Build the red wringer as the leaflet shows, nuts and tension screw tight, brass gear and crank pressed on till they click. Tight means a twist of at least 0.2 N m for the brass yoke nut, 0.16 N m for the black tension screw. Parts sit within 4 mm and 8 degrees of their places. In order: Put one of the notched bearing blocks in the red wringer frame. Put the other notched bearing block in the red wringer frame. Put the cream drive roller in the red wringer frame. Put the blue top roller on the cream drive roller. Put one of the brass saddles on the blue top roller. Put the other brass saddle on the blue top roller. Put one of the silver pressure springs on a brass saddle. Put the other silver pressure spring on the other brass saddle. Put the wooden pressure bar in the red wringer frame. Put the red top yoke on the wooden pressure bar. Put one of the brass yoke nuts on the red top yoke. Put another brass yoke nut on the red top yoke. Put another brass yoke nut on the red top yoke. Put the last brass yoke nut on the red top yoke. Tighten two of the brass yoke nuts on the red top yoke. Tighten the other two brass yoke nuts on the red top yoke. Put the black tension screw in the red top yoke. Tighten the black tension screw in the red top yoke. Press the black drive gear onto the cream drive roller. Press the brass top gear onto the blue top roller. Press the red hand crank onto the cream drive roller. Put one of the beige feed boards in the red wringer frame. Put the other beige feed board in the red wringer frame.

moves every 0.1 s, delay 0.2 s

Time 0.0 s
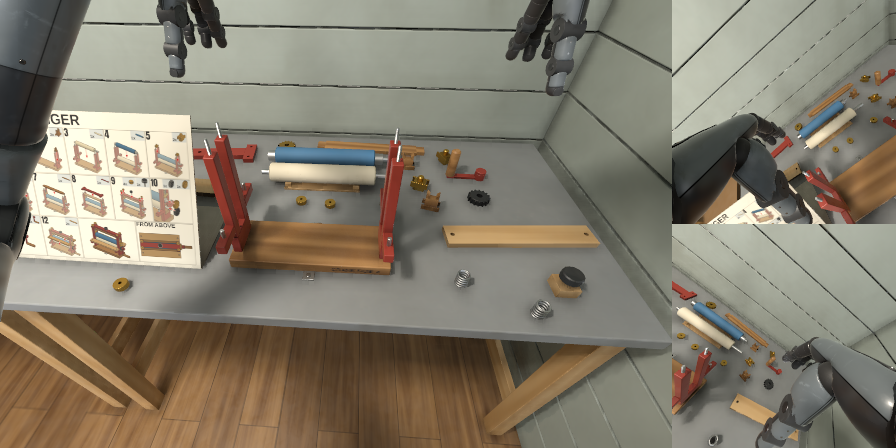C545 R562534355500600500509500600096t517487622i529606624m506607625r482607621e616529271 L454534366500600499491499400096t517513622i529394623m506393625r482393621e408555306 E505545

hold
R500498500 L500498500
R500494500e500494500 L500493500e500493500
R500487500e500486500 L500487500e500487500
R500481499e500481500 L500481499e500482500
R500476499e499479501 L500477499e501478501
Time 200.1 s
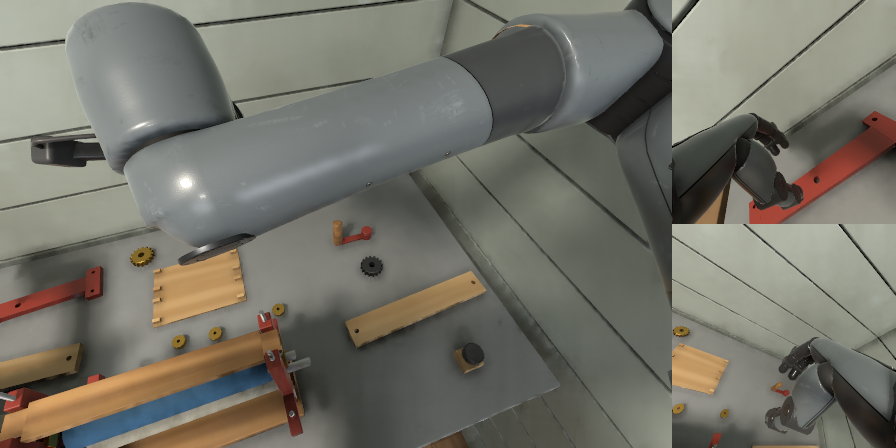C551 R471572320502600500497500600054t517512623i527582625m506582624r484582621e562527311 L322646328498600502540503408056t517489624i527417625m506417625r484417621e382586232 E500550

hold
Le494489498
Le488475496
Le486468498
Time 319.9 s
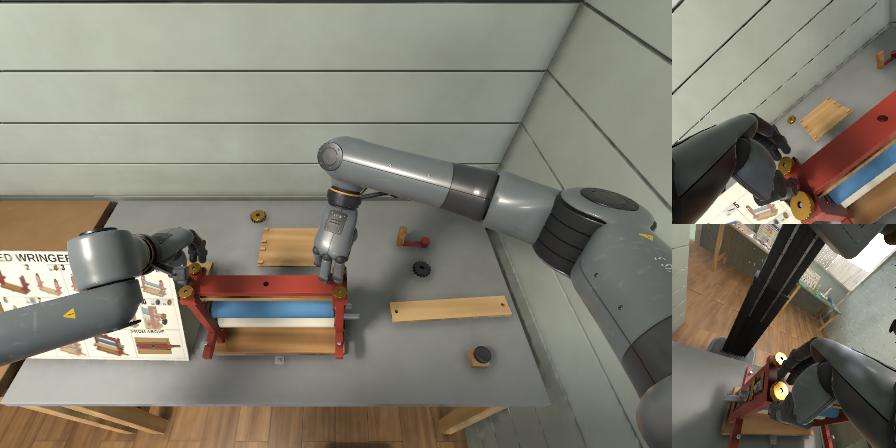C551 R502639337499600500481499402035t517521623i526572625m506572624r487540567e567572309 L429639336500600500505500400035t516479623i526428625m506427625r487460567e374563245 E500550

R501503500501487499500 L501503500t500491500i499509500m500510499
R501505500 Lt501498500i500501500m500501500
Lt501493499i500502500m500503499r500500498
Rt500501500i500499500 Lt502487496i500505498m500506497r500500497
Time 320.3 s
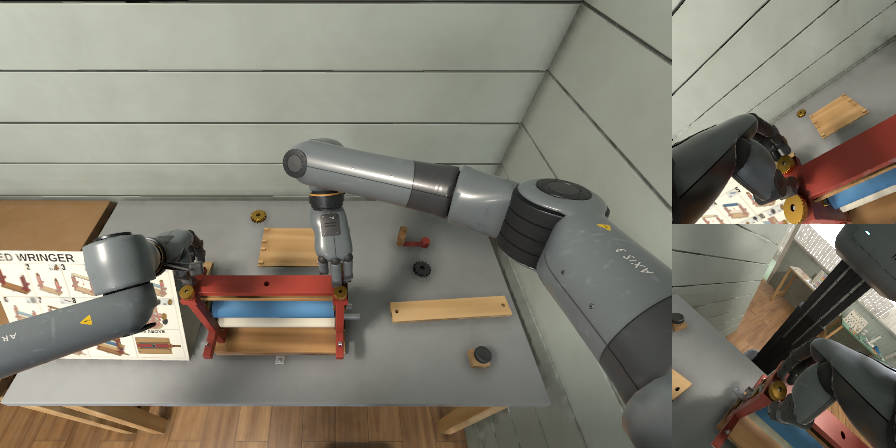C551 R502639337500600500513500401035t517521623i526572625m506572624r487540567e562571310 L429640336500600500512500401030t516476623i526430625m506430625r487460567e375565246 E500550

Rt500506500i499493500m500494501 Lt502478493i499510497m500511496
Rt500511500i499490500m500489501 Lm500511496r500500497
Rt500505500i500498500m500498500 L501500499t501484495i499512497m500514496r500500497
Rt501514497i499493498m500495498r500500498 Lt501489497i499509498m500511497
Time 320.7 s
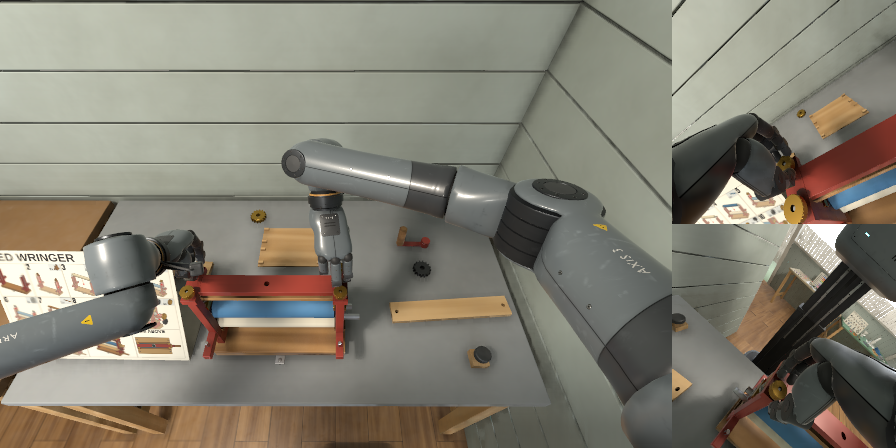C551 R502640338500600499514499401029t517524623i526569625m506570625r487540567e562572309 L429640336500600500512500401016t518465621i525433624m506432624r487460564e375565245 E500550

Rt502521493i499489497m500492496r500500497 Lt501490497i499508498r500500497
Rt503525491i499487496m500489496 Lt501487495i499509498m500511496
Ri499487496r500500497 L501500498499508500500t502484494i499510497m500512495r500500497
Rt504524492i499487496m500492497r500500497 L500500498500518500500t502483494
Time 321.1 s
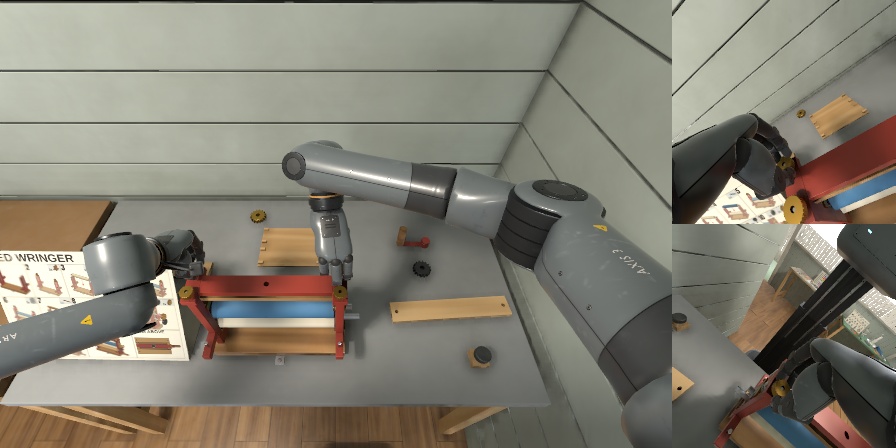C551 R502640338500600500513500401018t517530623i525565624m506564623r487540565e562572309 L429640336500600500512500401016t518466622i525434624m506432624r487460561e375565245 E500550

R500500499500507500500m500492497e505498500 L500500497500529500500r500499498
R501500499500517500500r500500497 L500500497499539500500t501486495i499508498m500511496
R501500498500523500500t503521493i499488497m500494498 L500500497500539500500t501484494i499510497m500513496
R501500498500525501500t503522492i499488496m500493497r500500497 L500500498500532499500t502484494r500499499
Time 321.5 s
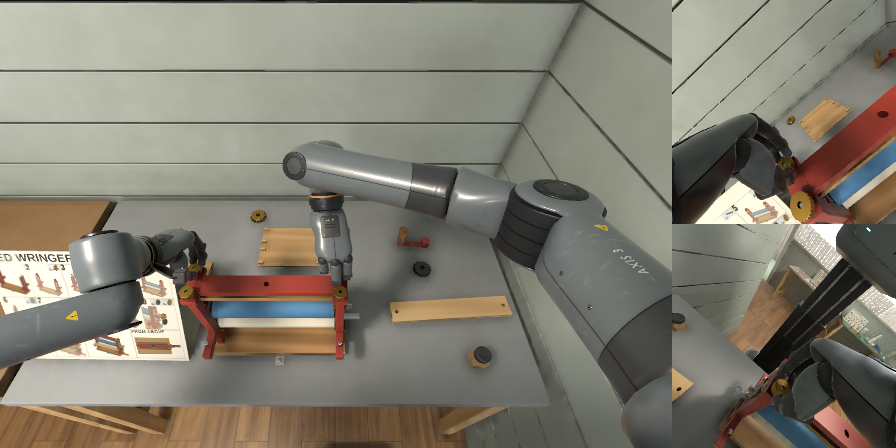C551 R502640338501600500506500400016t516531623i525564624m506562623r487540561e564571309 L429640336499600499478499402015t518465621i525434624m506432624r487459558e374554246 E500550

R501500498500526501500i499487496r500501498 L500500498500527500500m500513495
R501500498500527500500t504521492i499488496r500501498e523502494 L499500499500525500500r500499499
R500500498500527500500t504521493m500494498 L499500499500525500500
R500500498500528501500r500501499 L499500498500527500500
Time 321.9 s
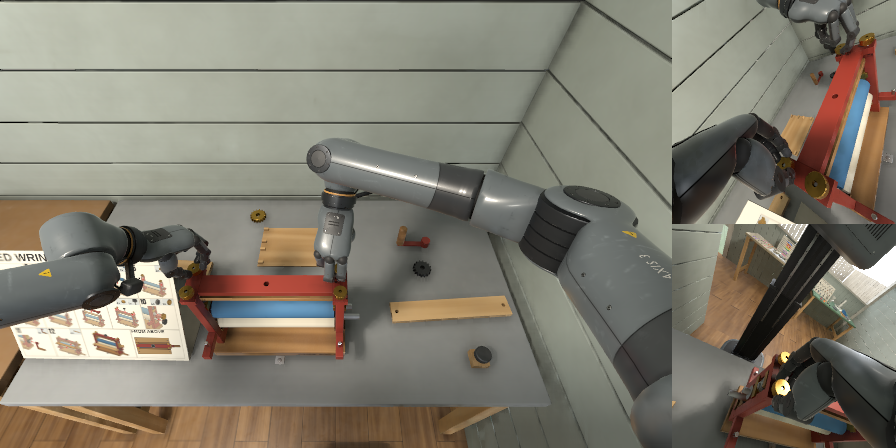C551 R502640337500600500473500404016t516530623i525564624m506562623r487540558e571573307 L428640335500600500439499421015t517465622i525435624m506433625r487458557e374547250 E500550

R500500498500528501500 L500500498500527500500i499509498m500511496r500499500e503504514
R500500498500530500500 L500500498500529500500t501484494i499508498
R500500498500539500500 L500500499499538500500t501486495i500507498m500510496
R500500498501547500500e539500480 L500500499499545500500t501484494i499508497m500511496e509523527
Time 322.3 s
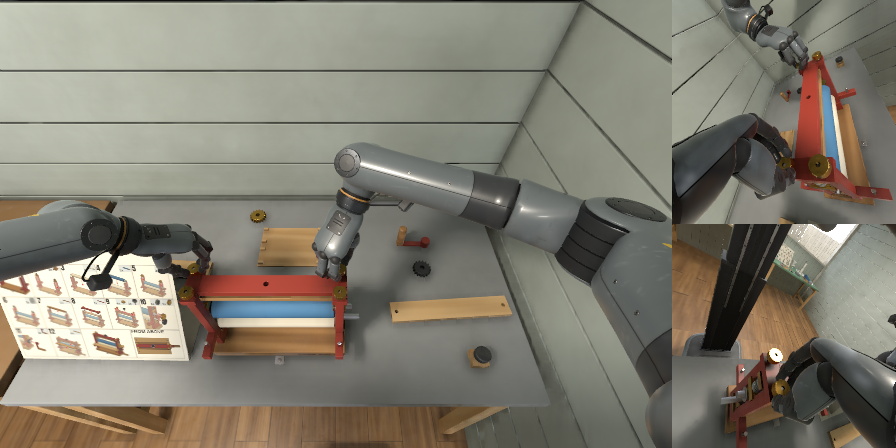C551 R502641337500600500431500427016t516530623i525564624m506562623r487542557e584575302 L428641335500600500410500455015t518466622i525435624m506433624r486457556e375549257 E500550

R500501498501549500500 L500500499500547500500t502483493m500512495
R500501498500548501500 L500500499500547501500t502482493
R500500498500547501500t505521493i499489497r500501499e523516473 L501500499499546501500m500511496
R499500498501547501500 L501500499499545501500
